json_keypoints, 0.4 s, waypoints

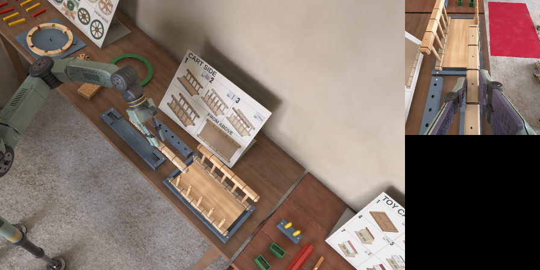R 618 -376 182, -10 -67 -73, -99 15 0, 20. Base. Camera 128 -698 1213, 50 17 -85, 56 -81 17
{"arm": {"points": [630.6, -295.2, 269.7, 638.1, -378.6, 181.5, 598.6, -372.8, 181.7]}, "base": [0.0, 0.0, 0.000]}

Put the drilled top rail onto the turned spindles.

{"arm": {"points": [598.0, -441.1, 268.8, 597.2, -524.2, 181.5, 576.2, -521.3, 181.5]}, "base": [0.0, -0.1, 0.000]}
